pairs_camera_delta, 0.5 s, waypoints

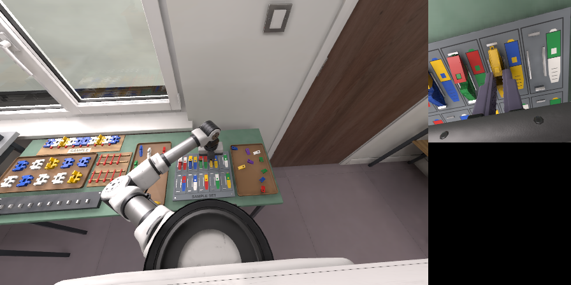R -16 88 791, 0 60 80, 100 -5 4, 11. Base. Camera 720, 0 -61 -79

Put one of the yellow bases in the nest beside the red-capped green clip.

position x=+0 y=+6 z=+8 grip=+18 | base forward=+0 left=+0 turn_left=+0.0
